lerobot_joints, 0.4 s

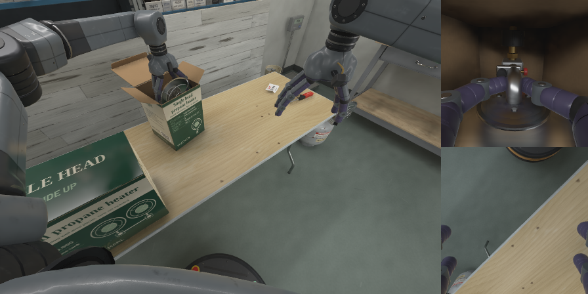R joints 110 53 -92 112 106 -98 -30, 591 -180 352, 0 0 -100, 0 100 0, 151, tips 22 -87 176, 22 87 176, -22 87 176, -22 -87 176. L joints 109 42 -122 54 -66 82 -24, 760 347 243, 1 -3 -100, 85 -52 3, 11, tips 22 14 175, 22 -16 175, -22 -78 177, -22 75 176. Torso joints 608. Camera 128 14 676, 64 11 -76, 17 -99 0
{"right_j1.pos": 109.9, "right_j2.pos": 52.6, "right_j3.pos": -92.1, "right_j4.pos": 111.7, "right_j5.pos": 106.3, "right_j6.pos": -98.2, "right_j7.pos": -30.0, "right_grip.pos": 100, "right_thumb_x.pos": 22.1, "right_thumb_y.pos": -87.4, "right_thumb_z.pos": 176.0, "right_index_x.pos": 22.1, "right_index_y.pos": 87.2, "right_index_z.pos": 176.1, "right_middle_x.pos": -22.1, "right_middle_y.pos": 87.2, "right_middle_z.pos": 176.1, "right_ring_x.pos": -22.1, "right_ring_y.pos": -87.2, "right_ring_z.pos": 176.1, "left_j1.pos": 109.0, "left_j2.pos": 41.6, "left_j3.pos": -121.7, "left_j4.pos": 54.3, "left_j5.pos": -66.0, "left_j6.pos": 82.4, "left_j7.pos": -24.2, "left_grip.pos": 7, "left_thumb_x.pos": 21.6, "left_thumb_y.pos": 13.8, "left_thumb_z.pos": 175.3, "left_index_x.pos": 22.1, "left_index_y.pos": -16.2, "left_index_z.pos": 175.2, "left_middle_x.pos": -22.1, "left_middle_y.pos": -77.7, "left_middle_z.pos": 176.7, "left_ring_x.pos": -22.1, "left_ring_y.pos": 75.0, "left_ring_z.pos": 176.3, "t1.pos": 608.1}

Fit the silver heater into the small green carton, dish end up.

{"right_j1.pos": 109.9, "right_j2.pos": 52.9, "right_j3.pos": -92.0, "right_j4.pos": 112.1, "right_j5.pos": 106.4, "right_j6.pos": -98.2, "right_j7.pos": -29.9, "right_grip.pos": 100, "right_thumb_x.pos": 22.1, "right_thumb_y.pos": -87.4, "right_thumb_z.pos": 176.0, "right_index_x.pos": 22.1, "right_index_y.pos": 87.2, "right_index_z.pos": 176.1, "right_middle_x.pos": -22.1, "right_middle_y.pos": 87.2, "right_middle_z.pos": 176.1, "right_ring_x.pos": -22.1, "right_ring_y.pos": -87.2, "right_ring_z.pos": 176.1, "left_j1.pos": 105.7, "left_j2.pos": 42.1, "left_j3.pos": -122.0, "left_j4.pos": 55.4, "left_j5.pos": -66.5, "left_j6.pos": 78.4, "left_j7.pos": -23.9, "left_grip.pos": 0, "left_thumb_x.pos": 22.6, "left_thumb_y.pos": -12.2, "left_thumb_z.pos": 162.2, "left_index_x.pos": 20.1, "left_index_y.pos": 21.8, "left_index_z.pos": 154.2, "left_middle_x.pos": -24.1, "left_middle_y.pos": -31.7, "left_middle_z.pos": 178.8, "left_ring_x.pos": -24.1, "left_ring_y.pos": 25.0, "left_ring_z.pos": 175.3, "t1.pos": 608.4}
